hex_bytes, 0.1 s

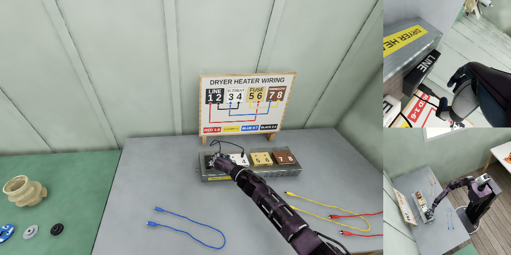R 123 590 472, 2 18 98, -100 0 2, 13, tips 14 22 91, 14 57 91, 5 37 62, -9 34 55, -18 33 50. Base. Head -3 42. Camera 1538, 0 67 74, 100 0 0

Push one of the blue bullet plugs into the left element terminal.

7C980F7B67FF8ED809D69800800800800800800800800800800800800800800800800800800800800
